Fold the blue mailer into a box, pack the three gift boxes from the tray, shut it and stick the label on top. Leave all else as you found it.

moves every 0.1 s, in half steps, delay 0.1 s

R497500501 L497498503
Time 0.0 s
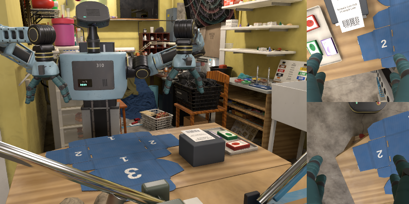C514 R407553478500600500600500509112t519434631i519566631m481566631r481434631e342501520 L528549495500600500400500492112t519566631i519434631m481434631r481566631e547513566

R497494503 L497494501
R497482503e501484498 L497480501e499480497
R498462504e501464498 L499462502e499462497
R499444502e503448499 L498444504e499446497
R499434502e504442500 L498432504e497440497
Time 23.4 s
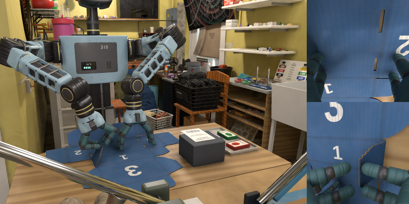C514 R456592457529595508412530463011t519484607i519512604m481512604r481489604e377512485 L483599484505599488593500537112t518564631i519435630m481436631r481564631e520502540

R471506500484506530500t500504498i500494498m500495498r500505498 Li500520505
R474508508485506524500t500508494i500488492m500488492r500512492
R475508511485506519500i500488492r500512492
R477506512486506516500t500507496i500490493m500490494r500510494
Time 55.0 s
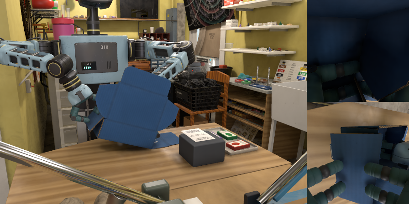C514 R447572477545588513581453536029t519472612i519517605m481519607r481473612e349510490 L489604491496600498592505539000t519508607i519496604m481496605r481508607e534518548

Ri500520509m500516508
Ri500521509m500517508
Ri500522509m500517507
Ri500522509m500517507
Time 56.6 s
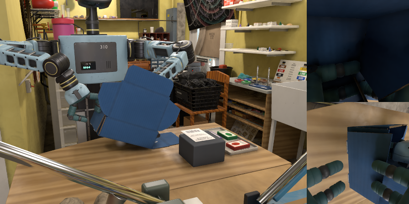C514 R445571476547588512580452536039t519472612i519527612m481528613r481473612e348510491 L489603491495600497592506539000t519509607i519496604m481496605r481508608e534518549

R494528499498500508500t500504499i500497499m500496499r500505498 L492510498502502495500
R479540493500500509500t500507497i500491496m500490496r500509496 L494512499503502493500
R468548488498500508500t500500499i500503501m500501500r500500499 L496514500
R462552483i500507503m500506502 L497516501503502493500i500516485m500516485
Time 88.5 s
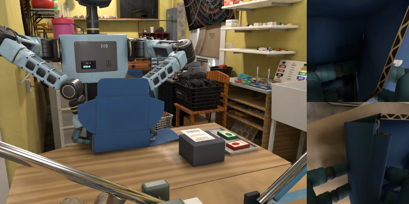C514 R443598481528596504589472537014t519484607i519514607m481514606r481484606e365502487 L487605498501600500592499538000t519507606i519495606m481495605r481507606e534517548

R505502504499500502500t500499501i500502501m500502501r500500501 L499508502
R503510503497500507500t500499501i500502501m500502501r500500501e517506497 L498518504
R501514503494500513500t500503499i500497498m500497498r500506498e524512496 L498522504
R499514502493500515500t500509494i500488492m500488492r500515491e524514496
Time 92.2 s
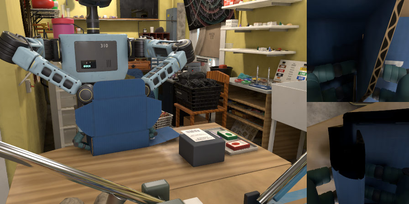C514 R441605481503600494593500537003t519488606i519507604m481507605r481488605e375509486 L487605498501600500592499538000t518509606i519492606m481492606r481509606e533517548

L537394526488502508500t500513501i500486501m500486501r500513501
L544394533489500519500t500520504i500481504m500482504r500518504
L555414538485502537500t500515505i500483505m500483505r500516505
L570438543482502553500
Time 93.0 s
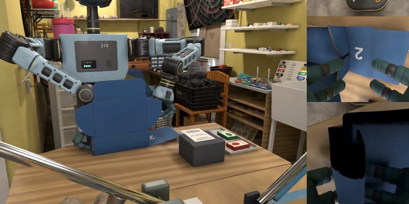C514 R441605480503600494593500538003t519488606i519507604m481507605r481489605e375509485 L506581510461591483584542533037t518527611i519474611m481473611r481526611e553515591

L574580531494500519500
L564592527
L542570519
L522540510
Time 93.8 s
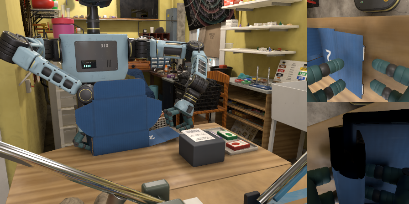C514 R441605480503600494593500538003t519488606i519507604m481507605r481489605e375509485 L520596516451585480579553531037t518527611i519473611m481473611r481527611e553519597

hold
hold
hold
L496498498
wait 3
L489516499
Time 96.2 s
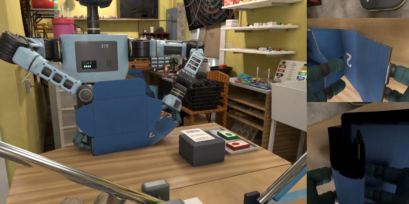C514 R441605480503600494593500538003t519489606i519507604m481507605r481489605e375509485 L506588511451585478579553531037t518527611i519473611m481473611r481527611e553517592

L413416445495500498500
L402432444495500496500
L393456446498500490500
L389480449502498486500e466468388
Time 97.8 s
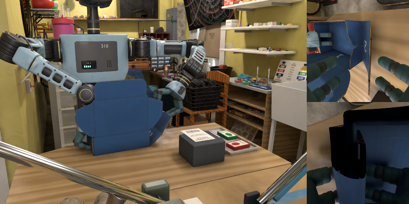C514 R441605480503600494593500538003t519489606i519507604m481507605r481489605e375509485 L512574510439573469569568523058t519537619i519463619m481463619r481537619e553517600

hold
L503500499500500500500
hold
hold
L526532510498500504500t500502503i500498503m500498503r500502503
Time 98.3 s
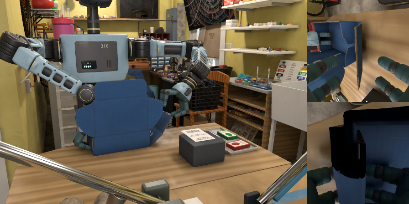C514 R441605480503600494593500538003t519489606i519507604m481507605r481489605e375509485 L514574511438571469568570523058t519537619i519463619m481463619r481537619e553517602

L545560516498502505500
L527570508498500505500
L484556491
L439518474
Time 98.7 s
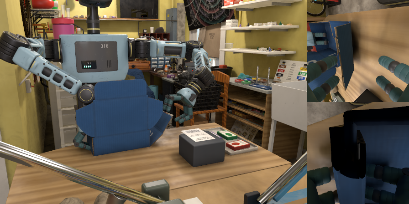C514 R441605481503600494593500538003t519489606i519507604m481507605r481489605e375509485 L519583512435569468566572521062t519539622i519461621m481461621r481539622e553519600

L409484463t500503505i500496507m500496507r500503506e503490460
L393470455i500495508e500492452
L386478452501500498500t500502504i500496507r500502504e500490438
L387504455503500493500i500498504
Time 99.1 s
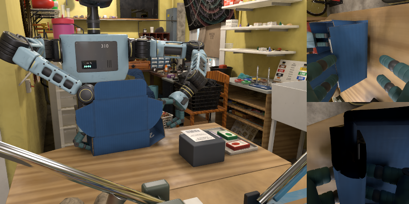C514 R441605480503600494593500538003t519489606i519507604m481507605r481489605e375509485 L508582507435569468566572521067t519542625i519458626m481458626r481541626e553518596

L393528460507498484500t500496495i500506494m500506492r500494492
L411542468511498472500t500494492i500508492
L432546476514498465500t500495492i500508492m500505492r500495492
L455544484516498459500t500499499i500505499m500501500r500500501
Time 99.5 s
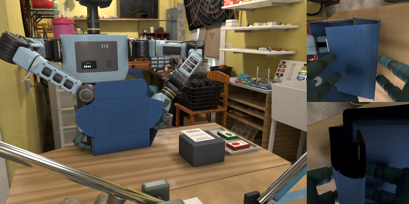C514 R441605480503600494593500538003t519489606i519507604m481507605r481489605e375509485 L489586500443577471573564525064t519537621i519457623m481462622r481538621e550516578

L472542489515496457500t500494502i500518501m500512501r500487501
L486536492514496460500t500485500i500531496m500525496r500474496
L495530496511498467500t500488499i500522498m500519497r500480496
L497528497509498476500t500494500i500512499m500508499r500487498
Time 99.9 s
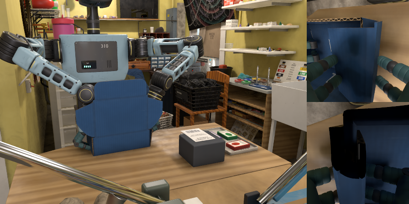C514 R441605480503600494593500538003t519489606i519507604m481507605r481489605e375509485 L485592499462590478584543531042t519530621i519472623m481475621r481528621e546511566

L497524497509498480500t500501499i500498499m500497499r500497498
L497522497507500484500m500495500
L498520499507500485500i500501498m500499499
L502518501506500487500t500498497i500505496m500503496r500496497
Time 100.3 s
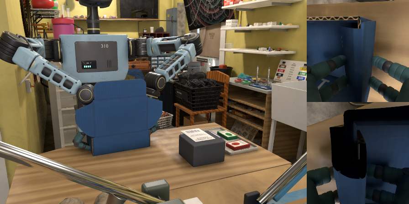C514 R441605480503600494593500538003t519489606i519507604m481507605r481489605e375509485 L485595499472594481588533534037t519528620i519475622m481476620r481524618e543510562

L504516502505500489500t500497497i500506496m500505496r500495497
L504514502505500489500t500496496i500506495m500506495r500494496
Lt500496496i500507494m500506495r500493495
Lt500495495i500507493m500506494r500493494
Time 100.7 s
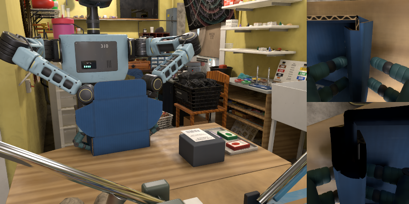C514 R441605480503600494593500537003t519489606i519507604m481507605r481489605e375509486 L486598499479597484590525535030t519524616i519479617m481480616r481521614e541509558

L500502500t500491488i500511485m500510486r500489487
Lt500490488i500512484m500511485r500487486
R498500499500500500500 L498500499500500500500t500485490i500517485m500517486r500481486
Lt500488496i500515490m500515491r500483491
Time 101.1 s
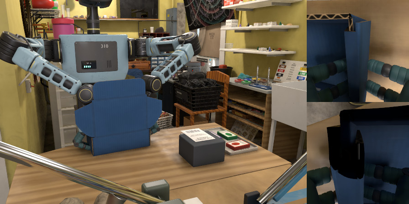C514 R441605480503600494593499538003t519489606i519507604m481507605r481489605e375509485 L486599499481597484591524535019t519518607i519483609m481484608r481517608e541509558

Lt500488496i500515491r500483492
Lt500490495r500484491
Li500509494
Lt500492495m500509495r500486490
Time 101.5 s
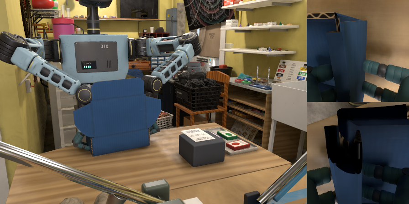C514 R440605480503600495593499538003t519488606i519507605m481507605r481489606e374509486 L487599499481597485591524535005t519512607i519491605m481491605r481512607e541509558

R502508505 L497500501502500496500t500492494m500510494r500485489
R500516504497502503500 L499504502504500491500t500491494i500509493m500510493
R500518504 L501506503506500487500m500511492r500485488
L501506503507500485500i500510493r500484487
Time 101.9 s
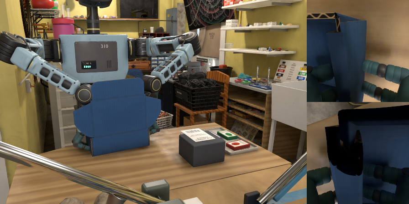C514 R440605480504600494593499537003t519488606i519507605m481507605r481489606e374509485 L487599499484598486591521536004t519511607i519491606m481491606r481511607e540509557

L502506501507500485500t500491493i500511492r500484486
L504506502507500485500m500512491
L504506502507498485500r500484485
L504506502507498485500
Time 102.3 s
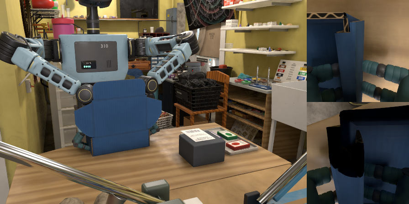C514 R440605480503600494593500537003t519488606i519507605m481507605r481489605e374509485 L488600499491599489592513536004t519511607i519491606m481491605r481511607e538508554

L505504502507498485500t500490492i500512492m500513491r500483484
L505504502507500485500t500490491i500512492r500482483
L505506502506500487500
Lt500489490i500513491m500514490r500482481
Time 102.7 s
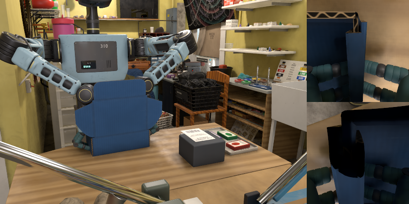C514 R440605480502600494593500537003t519489606i519507605m481507605r481489605e375509485 L488601499499600492593504537003t519511606i519491605m481492604r481510607e535507550

hold
Lr500481480
L505504502500500500500
hold
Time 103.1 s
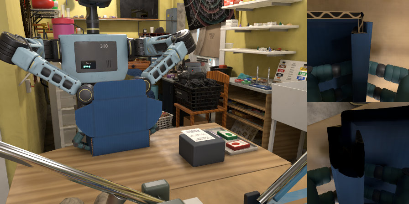C514 R440605480502600494593500537003t519489606i519507605m481507605r481489605e375509485 L488601499503600493593500538003t519510606i519492605m481492604r481510607e534507549

Lt500489489i500513492m500514491r500481478
L505508502
L505516502
L505524504e501520498
L505534504i500512494m500514492e503532499
L505540504t500493494i500508497m500509496r500486487e503538499
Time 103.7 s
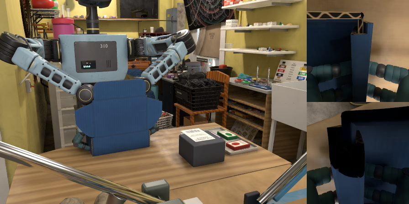C514 R440605480502600494593500537003t519489606i519507605m481507605r481489605e375509485 L488601499503600493593500538002t519510606i519492604m481492604r481510606e534507549

L505542504t500498499i500502500m500502500r500497498
L506544505t500502501i500499501m500499501r500502501
Li500499502m500499502r500502502
L505532502
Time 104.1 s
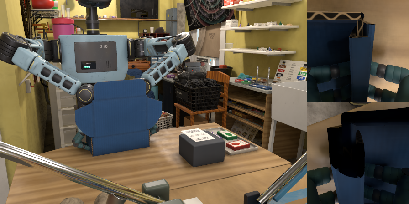C514 R440605480502600494593500537003t519489606i519507605m481507605r481489605e375510485 L488603500503600493593500538004t519511605i519490603m481490602r481511604e534511549

Li500500501m500500501
hold
hold
R501508503t500507495i500490492m500490492r500512491 L505502502t500510501i500490502m500491502r500509501
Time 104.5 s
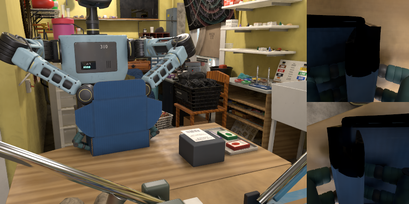C514 R440605480502600494593500537003t519489606i519507605m481507605r481489605e375510486 L488605500503600494593500538007t519512606i519489604m481489604r481512606e534511549

R501496503t500502499i500497498m500497498r500503498 L505480502t500514502i500485504m500485504r500514502
R500478504t500498500i500501500m500502500r500498500 L505440504t500513502i500483505m500483505r500513502
R498454504t500497500i500503500m500503500r500497500 L503404508499504502500t500505502i500489504m500491504r500506502
R497420507496498500500t500494500i500509500m500508500r500494500e482454505 L507392519500530500500t500503503i500495504m500495504r500504503
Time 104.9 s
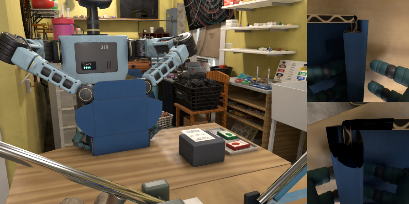C514 R441604480502600494593500537006t519487607i519509606m481509606r481487606e374509486 L489600500503600494593500538032t519524608i519476608m481476608r481524608e535510550

R490398508497488501500t500498501i500506501m500505501r500498501e472442509 L516402532502560496500i500498502
R475402506497460503500t500491503i500513503m500512503r500490503 L526424538502588495500
R463422505498430505500t500492503i500511504m500511504r500491504 L534444542503602493500
R451444502498408508500t500492503i500510504m500510504r500491503 L538456542505610494500
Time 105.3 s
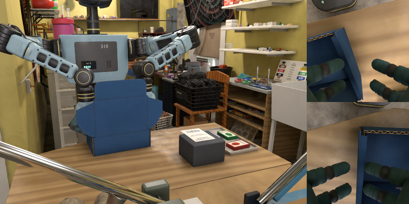C514 R438588481503600492588502548022t519480608i519518607m481518607r481481608e369501487 L492585504502600493600498504037t519526611i519474611m481474611r481526611e540502558

R446456502498396508500r500495502 L538458542504612491500e525486556
R445460501498394508500t500498501 L537458543504612491500e524488557
R444462503497392507500m500502501 L537460543504612491500e525490562
R444462503497392507500 L536460545506612492500e523498561
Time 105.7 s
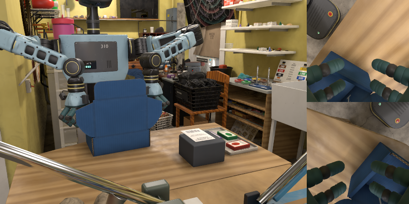C514 R429580481503600493540506592035t519474611i519526610m481525610r481474610e356497490 L500577512502600493578494437037t519526611i519474611m481473611r481526611e546499571

R446462504497392507500i500501500 L535462543505606494500e519500559
R446462504498394508500 L526474530504576495500
R448464503497398507500 L514486517502542496500
R462476500498426505500 L504496506
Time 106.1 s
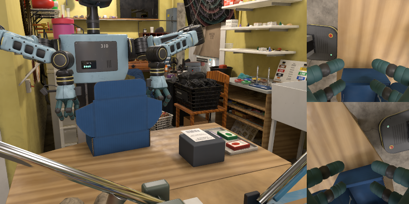C514 R421574481504600493487507599036t519474611i519526611m481526611r481474610e347496493 L505572517502600494541493409037t519526611i519474611m481473611r481526611e549499579

R478488501
hold
hold
hold
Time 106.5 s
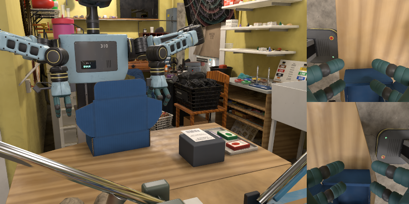C514 R417572481504600493463508592036t519474611i519526611m481526611r481474610e342497496 L505572517503600494538493408037t519526611i519474611m481473611r481526611e549499579

R499500502499500502500
hold
hold
hold
hold
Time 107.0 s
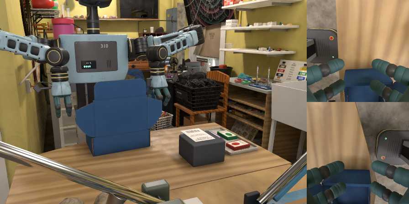C514 R417572481503600493462508592036t519474611i519526611m481526611r481474610e342496496 L505572517503600494538493408037t519526611i519474611m481473611r481526611e549499579

R498498504 L500500504
hold
R497498503
hold
hold
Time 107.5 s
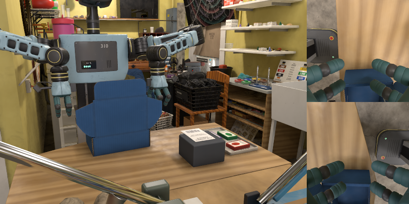C514 R417572481503600493462508592036t519474611i519526611m481526611r481474610e342496496 L505572517503600494538493408037t519526611i519474611m481473611r481526611e549499580

R499500502
hold
L498498504 B500500499
R501500503500498500500 L498498508500498500500 B501502496
R504500502500496500500 L500498515500496500500 B502504491
R510500502500494500500 L501500522500494500500 B503506487
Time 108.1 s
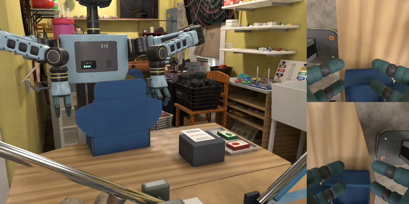C514 R417572481503600493463508592036t519474611i519526611m481526611r481474610e342496496 L505572517503600494538493408037t519526611i519474611m481473611r481526611e549499579

R512498503500492500500 L501502527500492500500 B504507484
R514498504500492500500 L501500531500492500500 B505508482
R514498504500490500500 L499500535500490500500 B505509480
R514500504500490500500 L499498535500490500500 B505509480
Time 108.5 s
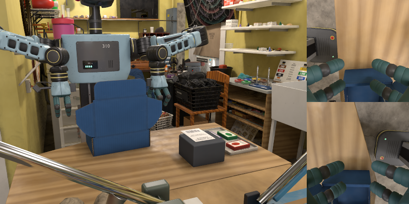C514 R417572481503600493463508593036t519474611i519526611m481526611r481474610e342496499 L505572517503600493537493407037t519526611i519474611m481473611r481526611e553500576

R513500506500490500500 L499500535500490500500 B505508480
R511500505500490500500 L498498532500492500500 B504508482
R508498502501492498500 L498500528500492500500 B503507485
R507498503498494499500 L498498523502494501500 B503505489
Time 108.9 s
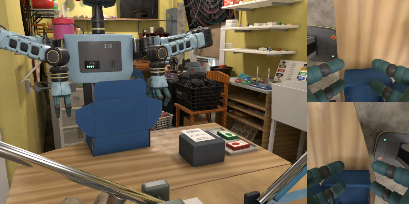C514 R417572482503600493463507593036t519474611i519526611m481526611r481474610e343496502 L505572517503600493537493407037t519526611i519474611m481473611r481526611e559502572

R505498502498496499500 L499500517 B502503493
L498498508500498500500
hold
hold
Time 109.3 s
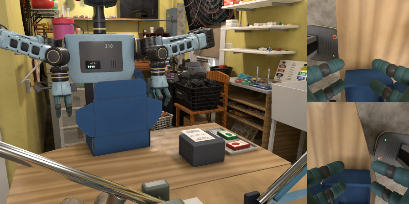C514 R417572481503600493463508592036t519474611i519526611m481526611r481474610e344496503 L505572517502600494537493407037t519526611i519474611m481473611r481526611e560503571

hold
hold
hold
Lt500502503i500498503m500498503r500502503
Lt500512512i500488512m500489512r500511512
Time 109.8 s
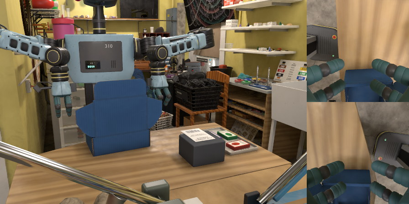C514 R417572481503600493463508592036t519474611i519526611m481526611r481474610e344496503 L505572517502600493537493408037t519526611i519474611m481473611r481527611e560503571

Lt500525519i500474520m500474519r500526519
Lt500533517i500465518m500465517r500535517
Lt500527509i500470510m500470510r500530510
hold
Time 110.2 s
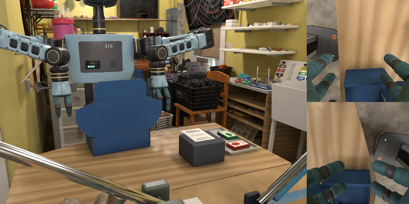C514 R417572481503600493463508592036t519474611i519526611m481526611r481474610e344496503 L505572518502600493537493408102t519559631i519442631m481442631r481558631e560503571

Lt500507500
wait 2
Rt500497503i500502503m500503503r500497503
Rt500488513i500512513m500512513r500488513
Rt500475519i500526520m500526520r500473520
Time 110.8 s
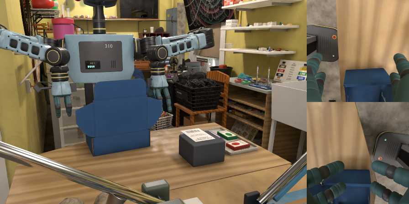C514 R417572481503600493463508592039t519472612i519527612m481527612r481473612e344496503 L505572517502600493537493408112t519566631i519434631m481434631r481566631e560503571

Rt500467516i500535517m500535517r500465517
Rt500472509i500530510m500530510r500470510
hold
Rt500493500i500508500m500508500
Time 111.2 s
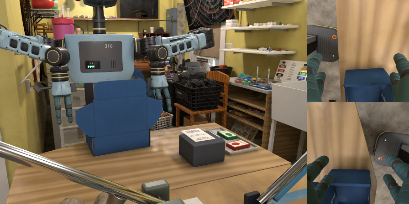C514 R417572481503600493463508592101t519441631i519558631m481558631r481442631e344496503 L505572517502600493537493408112t519566631i519434631m481434631r481566631e560503571

hold
Rt500501500i500499500m500499500r500501500 Lt500499500i500502500m500501500r500499500
Rt500512500i500488500m500488500r500512500 L521504497500502500500t500488500i500513500m500512500r500488500
L554514487502504501500t500488500
Rt500511500i500489500m500490500r500511500 L584522479t500489500i500512500m500512500r500489500
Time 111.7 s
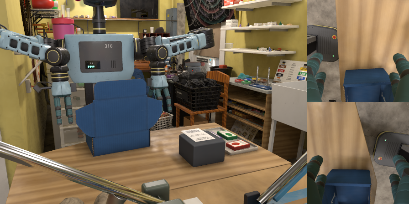C514 R417572481503600493463508592104t519440632i519560632m481561632r481440632e344496503 L507572517502600494537493407104t519560632i519440631m481439632r481561632e560504573

Rt500510499i500490499m500491499r500510499 L599528475504506502500t500498500i500501500m500501500r500499500
Rt500511500i500489500m500490500r500511500 L605528473504506500500t500496500i500507501m500507501r500493501
Rt500511500i500489500m500490500r500511500 L606530474504506500500i500504500m500504500r500496500
Rt500512500i500488500m500489500r500511500 L605528473503506499500i500504500m500504500r500497500
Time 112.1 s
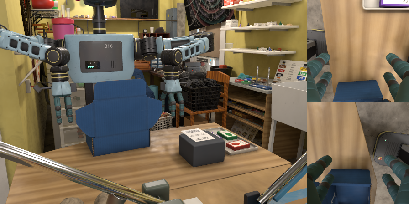C514 R417572481503600493463508592081t519452631i519549631m481550631r481451631e344496503 L521576513501600495534495406092t519554632i519446631m481446632r481555632e561508578

Rt500512500i500489500m500490500r500511500 L605528473503506499500t500500499i500498499m500499499r500501499
Rt500512500i500489500m500490500r500511500 L605528473503506499500t500497500i500504500m500504500r500496500
Rt500512500i500488500m500489500r500511500 L606528474503506499500t500501500i500499500m500499500r500501500
Rt500512500i500488500m500489500r500512500 L607528472503506499500t500496500i500506500m500506500r500494500
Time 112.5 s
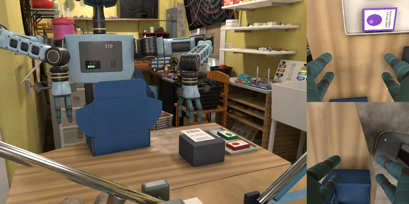C514 R417572481503600493463508592055t519466631i519537631m481539632r481463631e344496503 L538581508500600498531498405085t519551631i519450631m481449631r481551631e562510580

Rt500512500i500488500m500488500r500512500 L606528471503506499500t500499500i500499500m500500499r500500499
Rt500506500i500489500m500487500r500512500 L583522477t500499500
Rt500504500i500494500m500494500r500506500 L550512488501504498500m500498500
Ri500495500m500493500r500505500 Lr500501500
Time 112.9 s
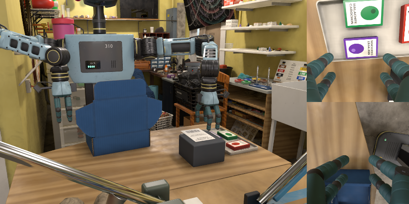C514 R417572481503600493463508592028t519479631i519524631m481526632r481476632e344496503 L555586503499600500528500404081t519549631i519452631m481452631r481549631e562511577

Rt500504499i500496499m500495499r500504499
Rt500501500i500498500m500496500r500502500 L499498502
hold
L499504502500498500500
